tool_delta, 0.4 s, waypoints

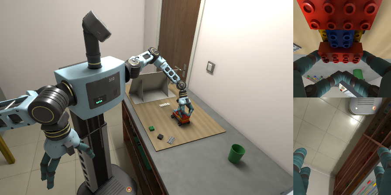R -216 449 314, 0 100 0, 64 0 76, 112, tips 19 -66 131, 19 66 131, -19 66 131, -19 -66 131. L 323 729 934, 22 81 -55, 91 2 40, 56, tips 19 34 130, 19 -39 131, -19 -5 125, -19 6 124. Base. Camera 1702, 2 53 85, 100 -4 0

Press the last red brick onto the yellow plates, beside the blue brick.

R500500500500500500500i500500500m500500500 L507500507500500500485t500469491i500547482m500517490r500483490 B500500500
